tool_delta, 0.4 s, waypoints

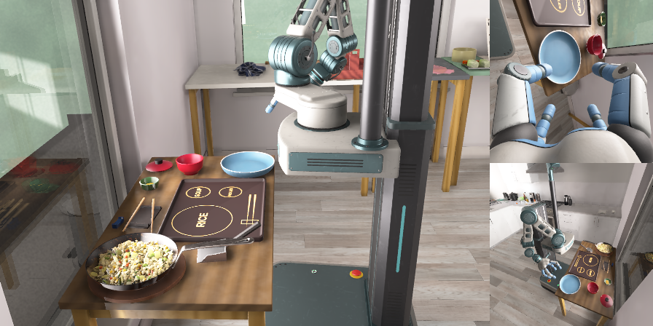R 105 503 1581, -70 72 -1, -39 -37 84, 101, tips 0 -58 158, 61 0 158, 0 61 158, -61 0 158. Base. Camera 693, -2 40 92, 100 4 0

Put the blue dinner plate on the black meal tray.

R481458544512475494466t500517500i482500500m500482500r518500500 B500500500
